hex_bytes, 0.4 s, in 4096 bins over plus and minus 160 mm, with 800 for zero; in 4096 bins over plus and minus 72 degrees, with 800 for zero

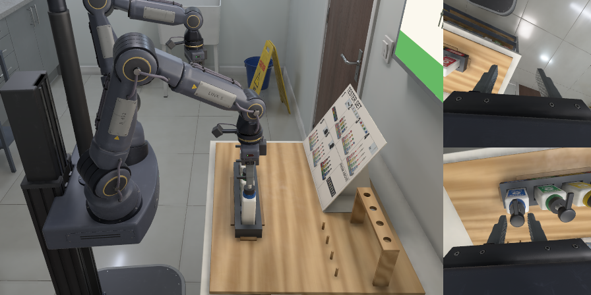R 78 700 956, 4 100 0, 3 -1 100, 36. L -100 613 1444, 0 100 0, -31 0 95, 67. Base. Camera 907, 0 53 85, 100 0 0

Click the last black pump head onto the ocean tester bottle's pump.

8D06B551F8057F77FF4E7800800800800800800631800800800
